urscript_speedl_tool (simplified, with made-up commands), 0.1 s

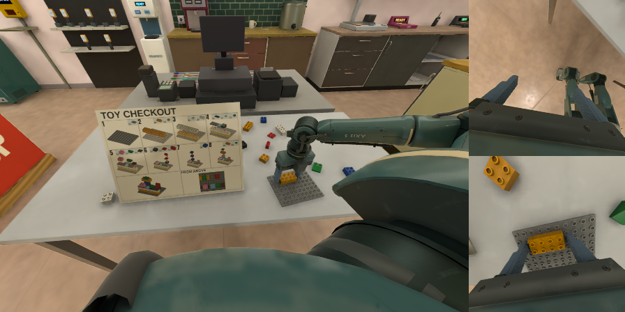R 195 473 371, -1 100 1, 97 1 26, 77. L -462 252 -70, 0 100 0, 88 0 48, 110. Base. Head -29 45. Camera 500, 0 70 71, 100 0 0

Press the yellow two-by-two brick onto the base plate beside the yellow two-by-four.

right: speedl(in_tool([0.042, -0.022, -0.078, -0.01, -0.01, 0.52]), a=5)
right: rq_move(78)
left: speedl(in_tool([0.000, 0.000, 0.000, 0.00, 0.00, 0.00]), a=5)
left: rq_move(0)
set_base([0.000, 0.000, 0.00])
set_head([0.00, 0.00])
